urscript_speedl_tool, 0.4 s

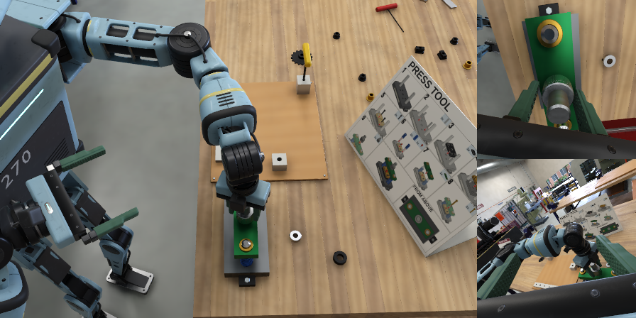R -223 648 411, 83 9 55, 50 33 -80, 110. L -11 969 529, 1 100 0, 94 -1 -34, 50. Base. Camera 1102, -2 82 57, 100 3 0

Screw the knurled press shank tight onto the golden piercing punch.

speedl(in_tool([0.000, 0.000, 0.000, 0.00, 0.00, 0.00]), a=5) # right
rq_move(0) # right
speedl(in_tool([0.000, 0.001, 0.000, -0.02, 0.01, -2.08]), a=5) # left
rq_move(139) # left
set_base([0.000, 0.000, 0.000])
